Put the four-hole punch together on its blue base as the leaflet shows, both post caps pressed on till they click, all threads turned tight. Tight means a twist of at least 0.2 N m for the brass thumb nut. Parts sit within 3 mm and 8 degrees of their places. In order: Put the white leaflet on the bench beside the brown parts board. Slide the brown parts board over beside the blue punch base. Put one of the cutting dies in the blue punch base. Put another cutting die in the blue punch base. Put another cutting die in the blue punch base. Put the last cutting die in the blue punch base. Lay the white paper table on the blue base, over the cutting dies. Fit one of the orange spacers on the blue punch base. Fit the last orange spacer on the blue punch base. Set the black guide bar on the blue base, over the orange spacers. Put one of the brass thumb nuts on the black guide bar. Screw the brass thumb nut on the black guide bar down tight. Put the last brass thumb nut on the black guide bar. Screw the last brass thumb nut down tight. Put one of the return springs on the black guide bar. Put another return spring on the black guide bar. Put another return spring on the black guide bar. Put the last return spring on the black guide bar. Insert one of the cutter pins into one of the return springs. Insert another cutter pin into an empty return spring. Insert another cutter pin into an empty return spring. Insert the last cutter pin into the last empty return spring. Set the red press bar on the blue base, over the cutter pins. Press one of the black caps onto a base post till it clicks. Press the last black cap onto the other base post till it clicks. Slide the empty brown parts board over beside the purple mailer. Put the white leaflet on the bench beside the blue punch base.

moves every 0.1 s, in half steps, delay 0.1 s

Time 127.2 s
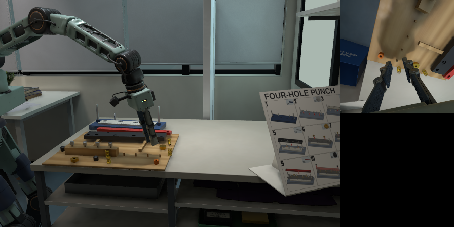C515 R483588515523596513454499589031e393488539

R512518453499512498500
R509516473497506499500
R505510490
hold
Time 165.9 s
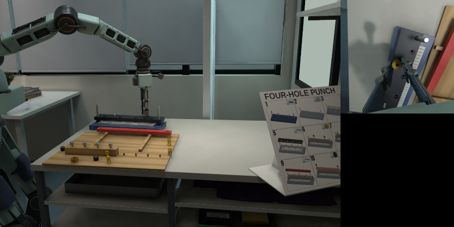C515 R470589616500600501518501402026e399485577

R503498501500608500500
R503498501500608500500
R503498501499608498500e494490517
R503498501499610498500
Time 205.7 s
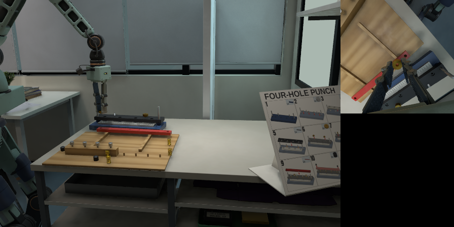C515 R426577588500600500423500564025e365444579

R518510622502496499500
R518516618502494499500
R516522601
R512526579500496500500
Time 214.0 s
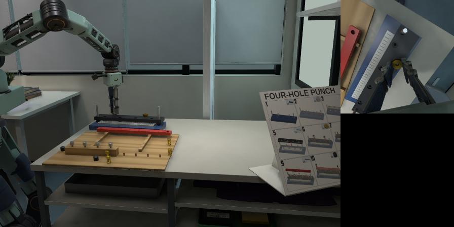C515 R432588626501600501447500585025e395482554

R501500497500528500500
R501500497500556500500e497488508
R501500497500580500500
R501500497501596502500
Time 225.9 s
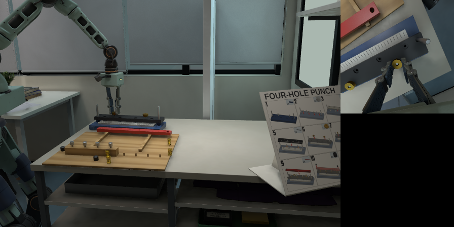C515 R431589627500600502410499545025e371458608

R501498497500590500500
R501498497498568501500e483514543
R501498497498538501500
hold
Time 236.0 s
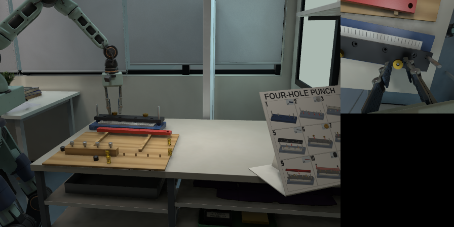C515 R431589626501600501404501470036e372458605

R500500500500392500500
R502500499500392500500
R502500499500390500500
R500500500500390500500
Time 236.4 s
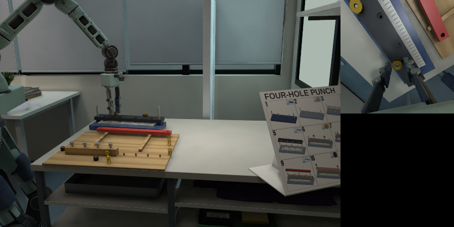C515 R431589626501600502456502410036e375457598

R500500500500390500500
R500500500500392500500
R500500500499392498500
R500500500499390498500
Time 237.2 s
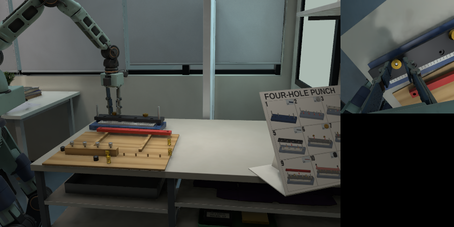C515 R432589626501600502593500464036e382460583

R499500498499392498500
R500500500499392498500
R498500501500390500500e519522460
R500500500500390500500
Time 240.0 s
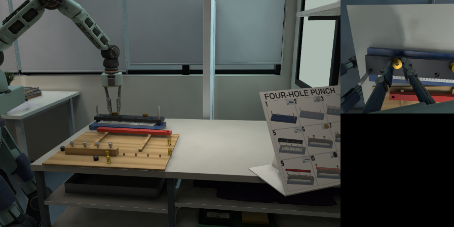C515 R431589626500600502600500499025e385462578

R504500499498604501500
R504500500498604501500
R504500500500604500500
R504500499500606500500
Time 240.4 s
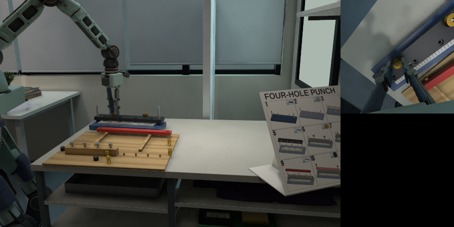C515 R431589626500600502570501428025e381459585

R504500499500604500500
R506500498500604500500
R506500498500604500500e487496528
R506500498500604500500
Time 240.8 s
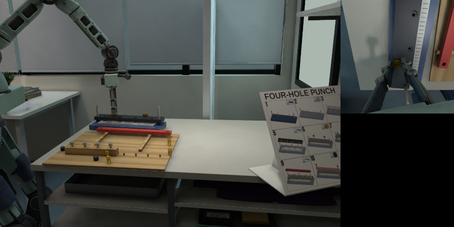C515 R431589627500600502499502400025e378458593

R506500498499606498500
R506500498499604498500
R506500498499604498500
R505498496500604500500
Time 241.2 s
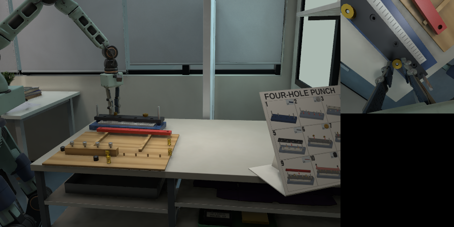C515 R431589627500600502429502430025e375457600

R505498496500604500500
R505498496498606501500
R503498497498604501500
R503498497498604501500
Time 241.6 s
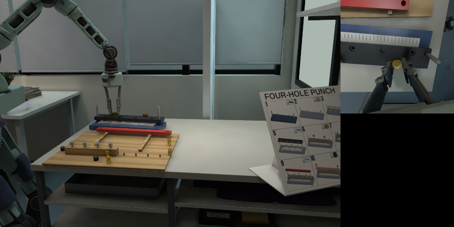C515 R431590627500600502400500501025e371458607

R503498497498604501500
R503498497498602501500
R503498497498588501500e488508524
R501498497498566501500
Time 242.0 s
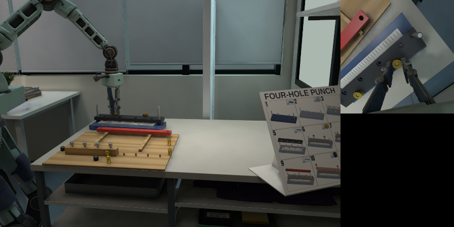C515 R431590627500600502428499570025e368460615

R501498497499538498500
hold
hold
R501498497500502500511
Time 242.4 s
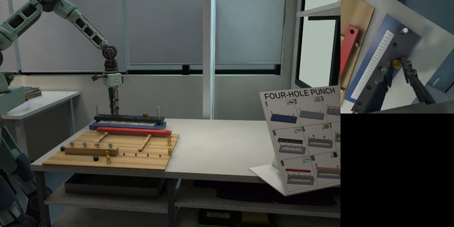C515 R431590627500600502446499584025e367461617

hold
hold
R501502502
hold
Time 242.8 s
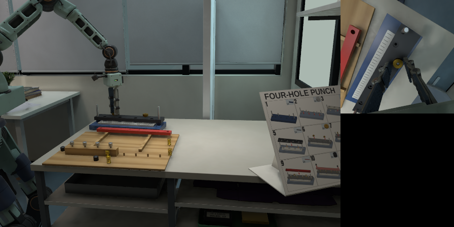C515 R431589626501600502447499585036e367460617

hold
hold
R499486498
R502474495
R514470480
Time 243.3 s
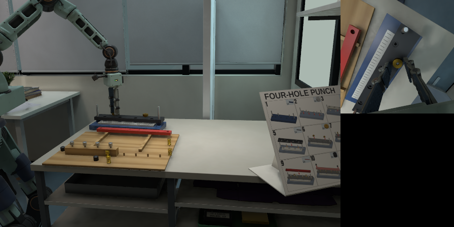C515 R431589626500600502447499585036e366460617

R530474461501498497500
R551480437502498495500
R563486420504498494493
R568492411506498493500
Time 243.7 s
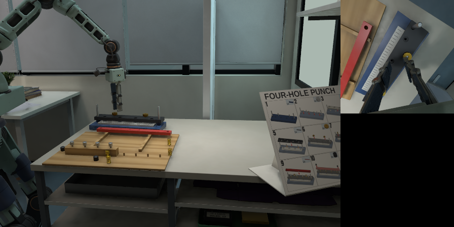C515 R438583618503600502446499584036e368458612

R569498408506498493500
R571500408503498492500
R572504410503498492500
R572506410505498492500
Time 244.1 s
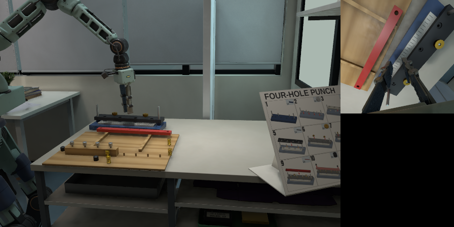C515 R453582599507600506445499583029e378461600

R570506410505498492500
R572508410505498492500
R570510410505498492500
R571512408505500492500
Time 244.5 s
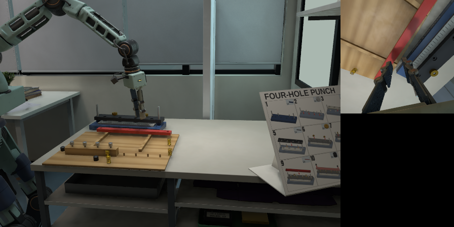C515 R469583580512599511443498582029e388468587

R571514412505500492500
R571518412503498490500
R569520417503498492500
R559520432503498492500
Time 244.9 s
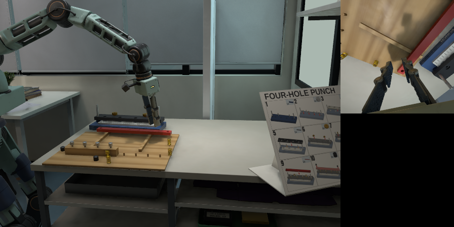C515 R485586560517597514443499582029e397481573

R548520447503500492500
R532518466502500495500
R519516482
hold
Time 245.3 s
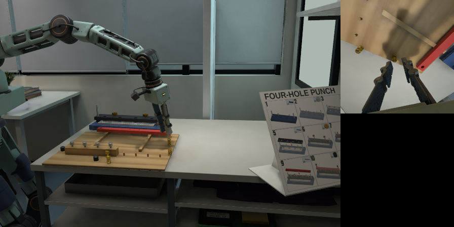C515 R496590547521596517442498581029e402496562

hold
R501500502
hold
hold
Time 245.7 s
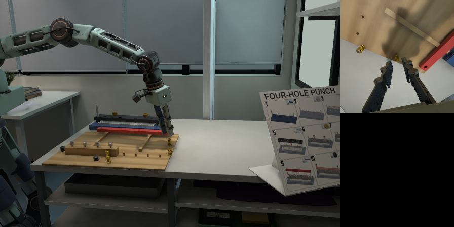C515 R497591547521596517442499581029e402498561

hold
hold
R502506499501500497500
R504516500
R505526502
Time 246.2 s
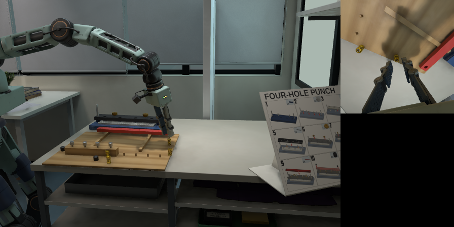C515 R497592547522596517442499581029e402498561

R507532506
R507530506
R506524504
R505516502
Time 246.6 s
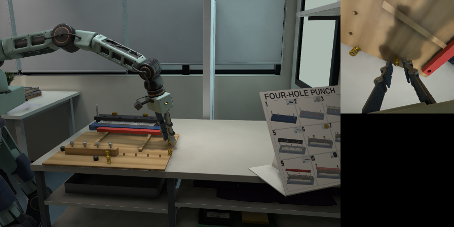C515 R498598548522596517442499581029e403503561

R503510501
hold
R500502500
R500502500500500500472
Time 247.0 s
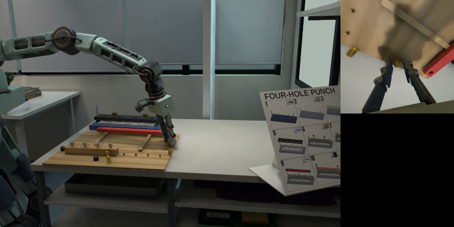C515 R499600548522596517442499581029e404506560

hold
hold
hold
hold
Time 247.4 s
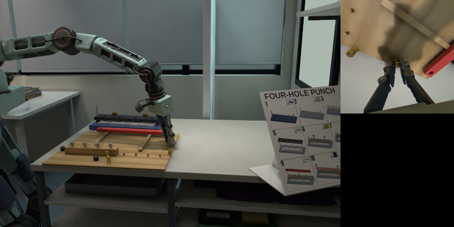C515 R499600548522596517442499581014e404506560

hold
hold
hold
R498486501
R494470502
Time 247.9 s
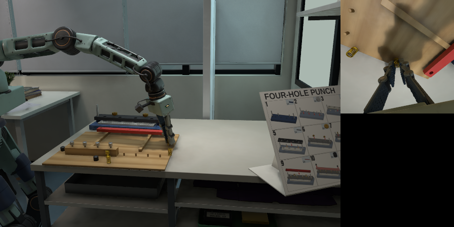C515 R499600548522596517442499581013e404506560

R479460512500502500500
R456462526
R429466532501504502500
R407472532499506503500
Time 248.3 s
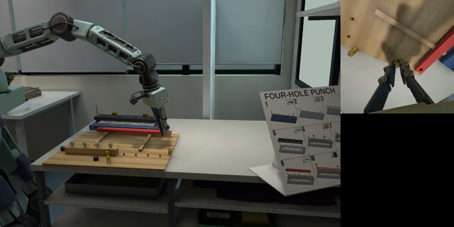C515 R492592552523596517443499582013e401493564

R395478533499506503500
R390480538500504504500
R399482550501504504500
R417484562501506504500
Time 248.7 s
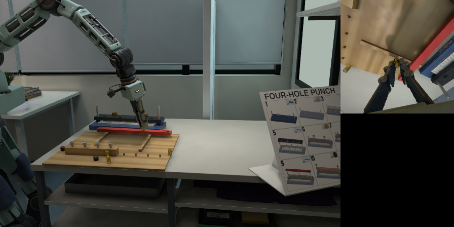C515 R473588559524596516446500584013e390469571

R451486579500508504500
R488488591499508503500
R523492598499506503500
R547494598501506502500
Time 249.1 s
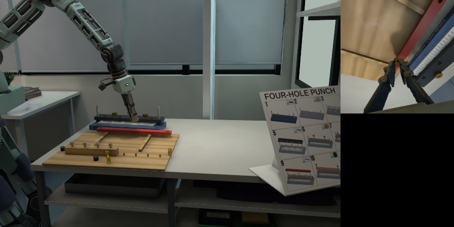C515 R461584578523596514451499587013e382459581

R560498599500506500500
R562500594499506498500
R554504582501504497500
R541508568502504499500
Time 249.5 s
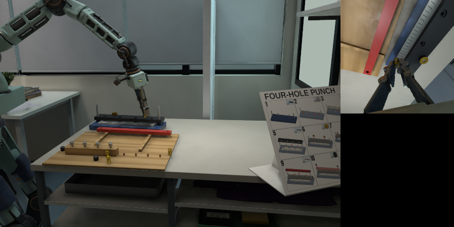C515 R474584598523596513455499589013e385467595

R526512544
R510512526
R502508512
hold
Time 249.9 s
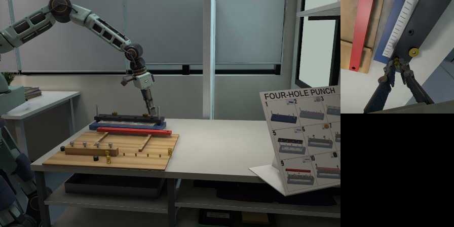C515 R478586607523596513456498590013e387473601

hold
hold
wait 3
R502506499
R502510499
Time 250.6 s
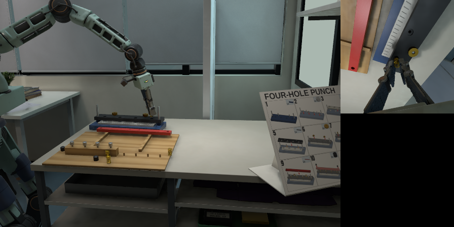C515 R478587607523596513456498590013e387473601

R502510499
R499506498
R500508500
R500510500
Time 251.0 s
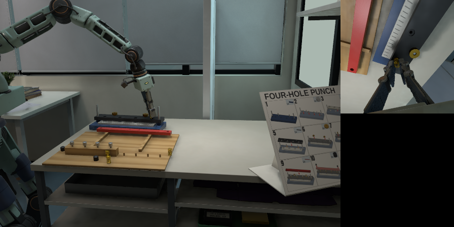C515 R478588607523596513456498590013e388474601

R500508500
hold
hold
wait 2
R500500500499502498515
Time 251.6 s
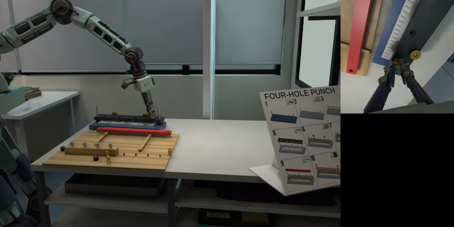C515 R478590607523596513456498590013e388475601

hold
R500500500500500500500
hold
hold
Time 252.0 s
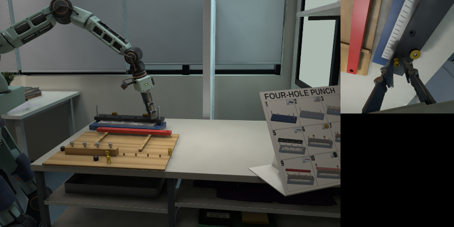C515 R478590607524596513457499590029e388475601

hold
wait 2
R496484500
R493468492
R493454471
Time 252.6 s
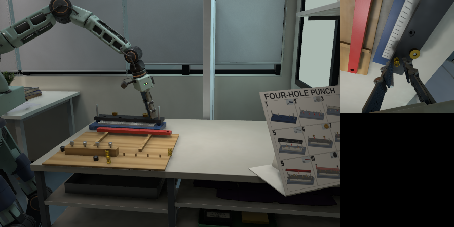C515 R478589607524596513457498590029e388474601

R495452444501500497500
R501460416503498497500
R509470396503498497500
R516484386502498495500
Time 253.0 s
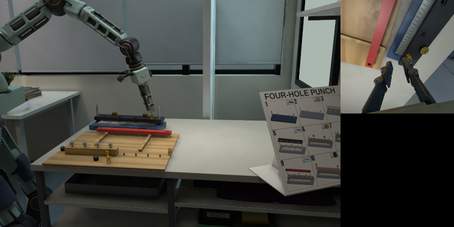C515 R477578593526595514456499590029e385467594

R518494388502498495500
R520500385502498495500
R520506385502500495500
R520510387504500494500
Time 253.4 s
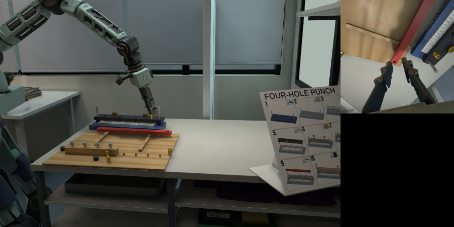C515 R482577567530594516455499589029e388467579

R522514386503498492500
R524518385502498493500
R525522389502500493500
R526526391502500493500
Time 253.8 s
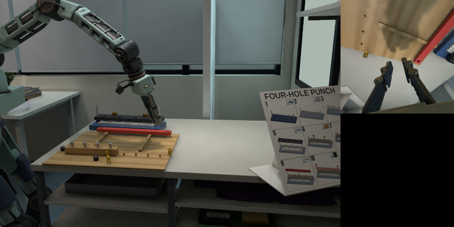C515 R487580543534592519454499589029e392473563

R528532397503498492500
R527536414
R525536437502500495500
R520528464
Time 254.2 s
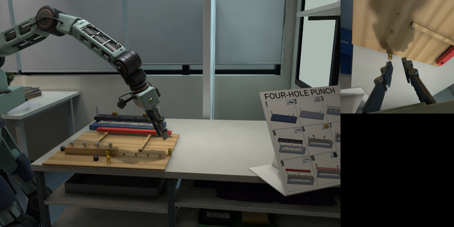C515 R493586524537591521453499588029e396488548

R511522485
R507512497
hold
hold
